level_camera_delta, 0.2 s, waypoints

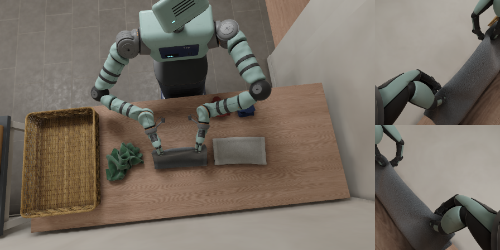R -152 1087 72, 20 79 -58, 25 -61 -75, 4, tips 13 33 103, 17 49 105, 4 50 104. L 40 1088 89, -9 80 -60, 10 60 79, 4, tips 15 -34 102, 19 -50 105, 4 -51 105. Base. Camera 1186, -1 98 20, 100 1 0

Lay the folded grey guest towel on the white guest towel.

R505480494495499498496t501510496i500490496m500497498 L505479494495500500496t499491497i499510496m500504499 B500500500
